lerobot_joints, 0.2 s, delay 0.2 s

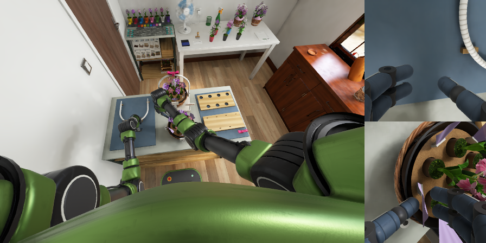R joints -31 32 59 6 -82 150, 547 31 156, -26 -43 -87, -42 -76 50, 13, tips 0 -16 145, 12 14 146, -12 15 147. L joints 9 -6 98 15 -46 156, 526 267 106, 15 2 -99, 98 -15 15, 28, tips 0 23 146, 12 -22 147, -12 -22 147. Torso joints 818. Base. Camera 97 -6 963, 45 -6 -89, -13 -99 0
{"right_j1.pos": -30.8, "right_j2.pos": 31.8, "right_j3.pos": 58.8, "right_j4.pos": 5.7, "right_j5.pos": -82.1, "right_j6.pos": 149.9, "right_grip.pos": 10, "right_thumb_x.pos": 0.0, "right_thumb_y.pos": -15.5, "right_thumb_z.pos": 145.1, "right_index_x.pos": 11.5, "right_index_y.pos": 14.3, "right_index_z.pos": 146.3, "right_middle_x.pos": -11.5, "right_middle_y.pos": 14.9, "right_middle_z.pos": 146.8, "left_j1.pos": 8.6, "left_j2.pos": -5.6, "left_j3.pos": 97.8, "left_j4.pos": 15.4, "left_j5.pos": -45.5, "left_j6.pos": 156.1, "left_grip.pos": 22, "left_thumb_x.pos": 0.0, "left_thumb_y.pos": 23.2, "left_thumb_z.pos": 145.9, "left_index_x.pos": 11.5, "left_index_y.pos": -22.0, "left_index_z.pos": 146.9, "left_middle_x.pos": -11.5, "left_middle_y.pos": -21.8, "left_middle_z.pos": 146.5, "t1.pos": 817.6, "forward.pos": 0.0, "left.pos": 0.0, "turn_left.pos": 0.0}

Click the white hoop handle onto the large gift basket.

{"right_j1.pos": -30.6, "right_j2.pos": 36.3, "right_j3.pos": 57.6, "right_j4.pos": 5.8, "right_j5.pos": -85.1, "right_j6.pos": 151.9, "right_grip.pos": 11, "right_thumb_x.pos": 0.0, "right_thumb_y.pos": -15.6, "right_thumb_z.pos": 145.1, "right_index_x.pos": 11.5, "right_index_y.pos": 14.1, "right_index_z.pos": 146.3, "right_middle_x.pos": -11.5, "right_middle_y.pos": 14.5, "right_middle_z.pos": 146.9, "left_j1.pos": 13.4, "left_j2.pos": 5.5, "left_j3.pos": 83.7, "left_j4.pos": 15.6, "left_j5.pos": -47.2, "left_j6.pos": 156.0, "left_grip.pos": 22, "left_thumb_x.pos": 0.0, "left_thumb_y.pos": 23.4, "left_thumb_z.pos": 146.0, "left_index_x.pos": 11.5, "left_index_y.pos": -22.1, "left_index_z.pos": 146.8, "left_middle_x.pos": -11.5, "left_middle_y.pos": -22.1, "left_middle_z.pos": 146.5, "t1.pos": 817.7, "forward.pos": 0.0, "left.pos": 0.1, "turn_left.pos": 0.0}
